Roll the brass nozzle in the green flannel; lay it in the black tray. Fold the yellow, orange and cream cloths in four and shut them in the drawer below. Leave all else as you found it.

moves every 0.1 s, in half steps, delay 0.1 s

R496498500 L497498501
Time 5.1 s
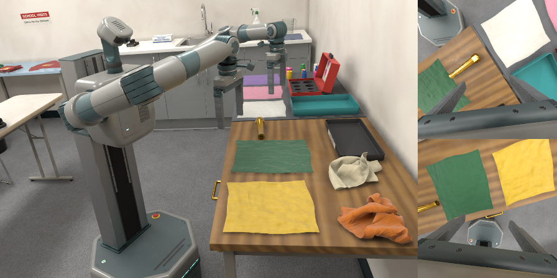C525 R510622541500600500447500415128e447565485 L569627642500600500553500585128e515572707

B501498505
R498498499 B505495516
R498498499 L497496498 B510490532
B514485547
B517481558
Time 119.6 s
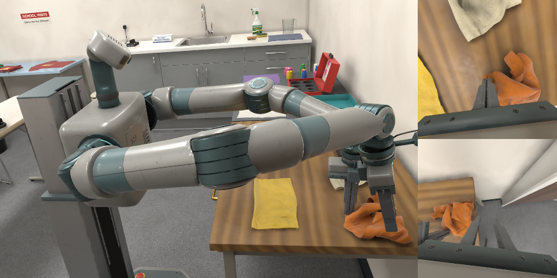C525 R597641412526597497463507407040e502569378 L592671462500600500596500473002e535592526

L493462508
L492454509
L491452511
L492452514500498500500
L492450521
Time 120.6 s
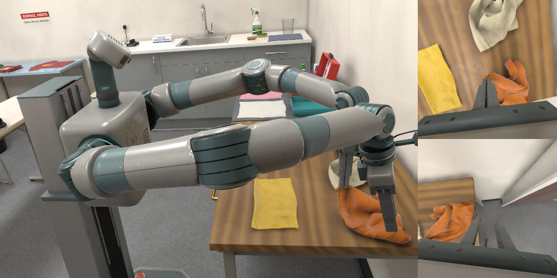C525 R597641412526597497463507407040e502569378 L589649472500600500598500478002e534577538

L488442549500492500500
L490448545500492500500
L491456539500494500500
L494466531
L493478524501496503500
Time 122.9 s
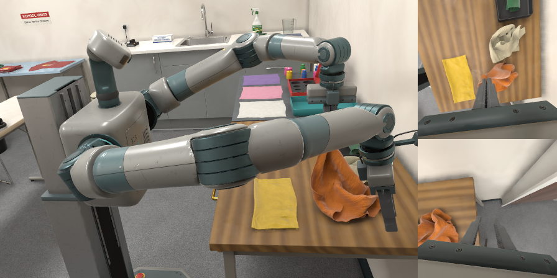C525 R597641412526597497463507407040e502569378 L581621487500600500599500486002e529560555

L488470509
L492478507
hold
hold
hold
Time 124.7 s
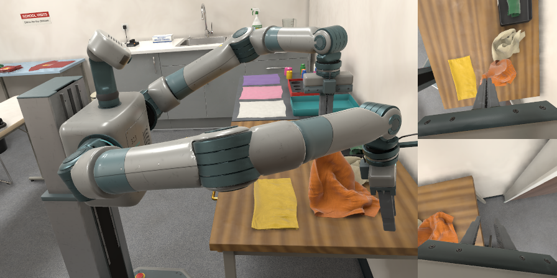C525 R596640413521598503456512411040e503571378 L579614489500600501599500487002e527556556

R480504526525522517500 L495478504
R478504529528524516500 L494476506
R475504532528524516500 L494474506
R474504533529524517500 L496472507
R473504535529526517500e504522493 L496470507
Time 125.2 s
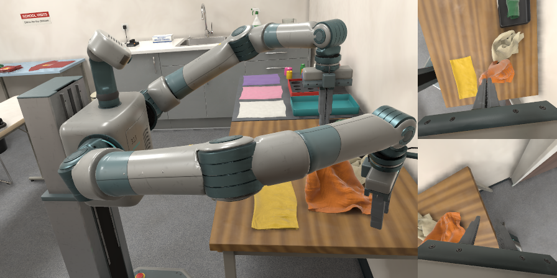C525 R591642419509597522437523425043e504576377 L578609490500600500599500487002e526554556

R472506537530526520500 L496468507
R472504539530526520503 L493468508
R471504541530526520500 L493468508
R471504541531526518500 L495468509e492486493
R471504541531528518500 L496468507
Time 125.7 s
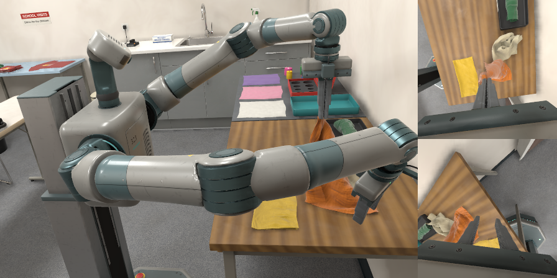C525 R585644427501591542420526446046e502581372 L578602491500600500599500487002e524551555

R471504541531528518500 L494468506
R471504541531526518500 L494470506
R472502539531526518500 L496472507
R473502538530526520500 L496474507
R476500537530526520503 L496478507
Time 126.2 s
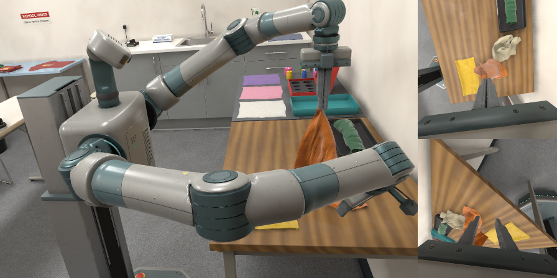C525 R579645436500578562407524470046e498588365 L577596492500600501599500487002e523548554

R479500536529524517500 L496480507
R482500531529524517500 L497484505
R481500528529524517500 L497488505
R483498525528524516500 L496490502
R487498522526524515500e483530478 L496494502498498499500
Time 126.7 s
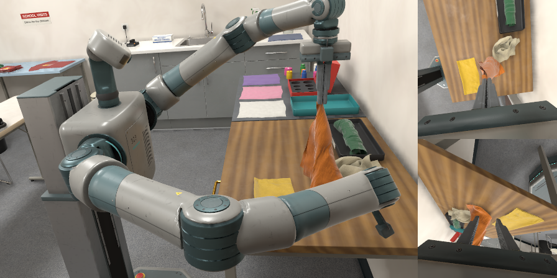C525 R575645443504563578401514494049e493596358 L577592492500600501599500487002e522547554

R491496520526522515500e483528481
R493496517523520516500
R496494511521518515500
R499496506516512509500
R498496503
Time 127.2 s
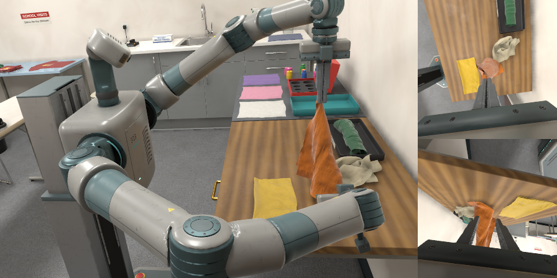C525 R574645446510549587401501511049e489601353 L577592492500600500599500488002e522546555

L498498503
hold
hold
hold
hold
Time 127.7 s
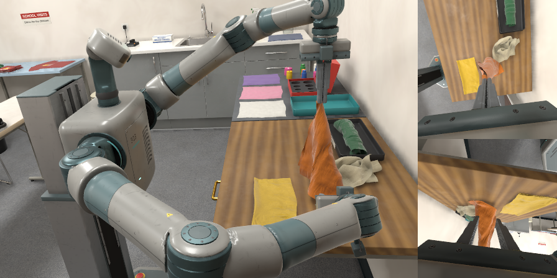C525 R574645446511547588401500512049e489602353 L577592493500600500599500488002e522546555

hold
hold
hold
hold
hold
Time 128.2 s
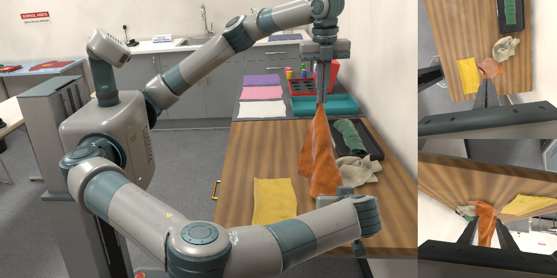C525 R574645446511547588401500512049e489602353 L577592493500600500599500488002e522546555

hold
hold
hold
hold
hold
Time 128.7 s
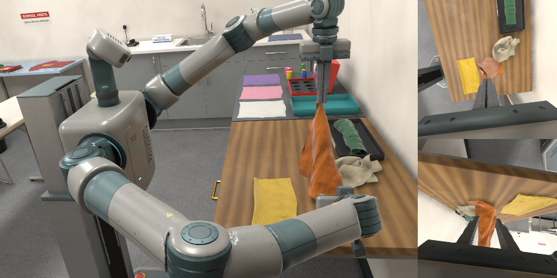C525 R574645446511547588401500512049e489602353 L577592493500600500599500488002e522546555

hold
hold
hold
hold
hold
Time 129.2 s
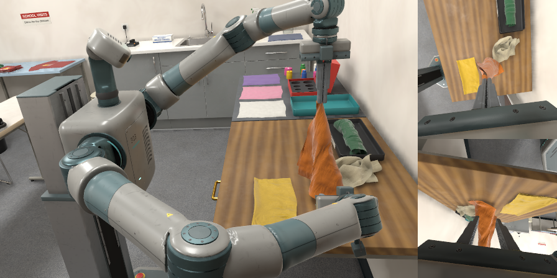C525 R574645446511547588401500512049e489602353 L577592493500600500599500488002e522546555

hold
L496492502500492500500
R496496502 L492486502500482500500
R492496502 L487474502500474500500
R490494501 L485466503500470500500e484484484
R488494500 L480458502500470500500
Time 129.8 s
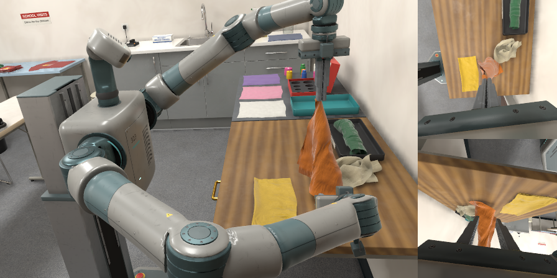C525 R573645446511547588401500512049e488602353 L576589492500600500600500499002e522545554

R487492502503502499500 L477454503500468500500
R486492501 L476454502500468500500
R483490502503500499500 L476458502500466500500
R481490501503500499500 L476466502500466500500
R478490501 L477474503500468500500
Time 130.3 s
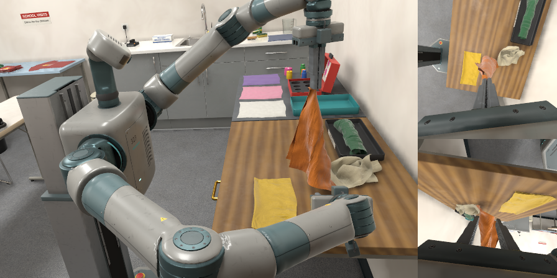C525 R570643446512545588401500513049e486602351 L571580492500600500597500524002e517540553

R478490501503500499500 L479484504500466500500
R477488500503500499500 L479490504500464500500
R477486500504500500500 L479494504500464500500e489488503
R474486501e487498490 L479496504500464500500e488488505
R474486501504500500500e485498489 L479496504500462500500e490488506
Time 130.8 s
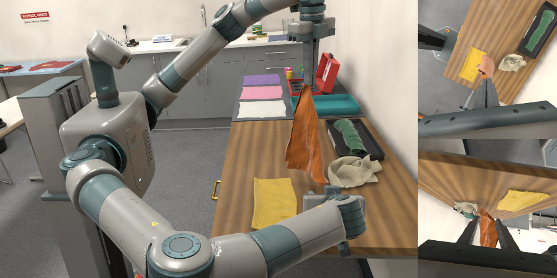C525 R565641446512543590401500513049e481602347 L567577492500600501586500552002e514535554

R472486500504500498500e484498488 L477494503497462501500e492490507
R472486500505498499500 L476496505497462501500
R472486500 L478496506500462500500
R472486500504500500500 L478496506500460500500
R472486500 L477496503500460500500
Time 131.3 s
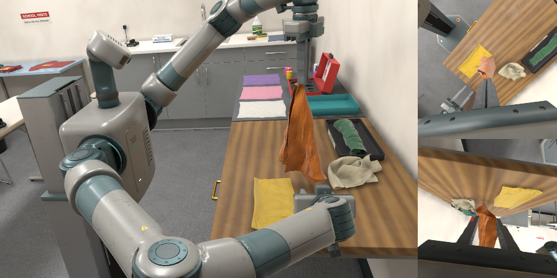C525 R559638445512540591401500513049e477602344 L562577493500600500566500575002e511532557

R470486499505500499500 L476496505500460500500
R472486500 L476496505500462500500e486484504
R472486500 L476496505500462500500e484484504
R472486500504500500500 L476498505500462500500e486486504
R472486500504500500500 L476498505500460500500e486488504
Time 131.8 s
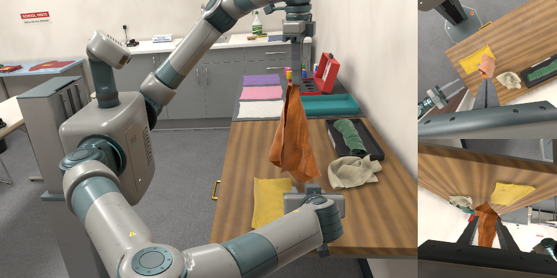C525 R554636445512537592401500513049e473602341 L558576493500600500543500590002e508529559

R474488501505500499500 L479498504499460502500e488490505
R475488499 L481496505499462502500e487488502
R477488500503500499500 L481496505498462499500
R477488500503498499500 L481498505500464500500
R478488501504498500500 L481496505500464500500
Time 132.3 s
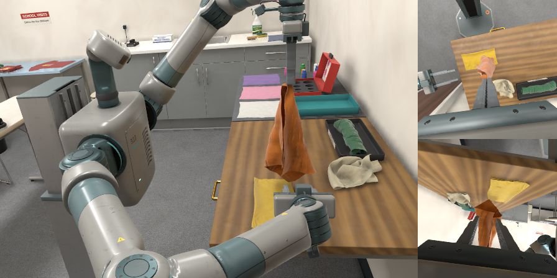C525 R548633444512534593401500513049e467603338 L553576493500600500511500599002e503525561

R478490501 L484496504500464500500
R481490501503500499500 L485498503500464500500
R483490502 L486498504500466500500
R484492500503500499500 L486498504500466500500
R487494502 L489498503500468500500
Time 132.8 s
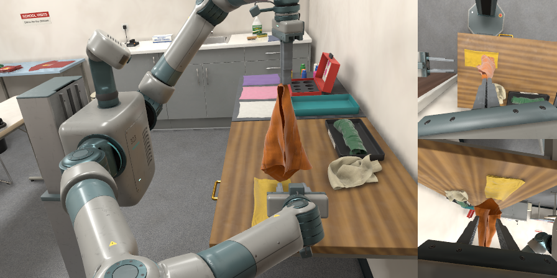C525 R545632444512532594401500513049e464603336 L551576493500600500486500599002e501523561

R490494501 L491498504498468499500
R492494502 L494498503498470499500e503504502
L495498504500472500500
L495498504500482500500
hold
